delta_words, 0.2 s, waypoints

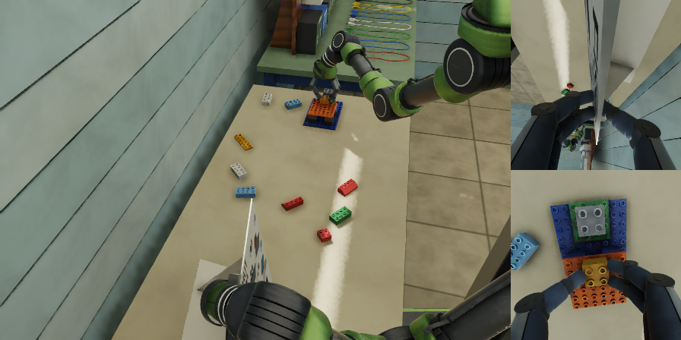R 234 900 1400, 5 100 -2, 95 -6 -31, 26, tips 0 -21 144, 12 22 146, -12 22 146. L -51 655 391, 7 82 57, -99 -3 17, 0, tips 0 7 145, 12 -9 146, -12 -6 146. Base. Camera 1724, -3 67 74, 100 4 0

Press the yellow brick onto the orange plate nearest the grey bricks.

R down 4 close 15t500518493i500482494m500482494 L up 1 tipaway 0t500484492i500516492m500518490 B500500500
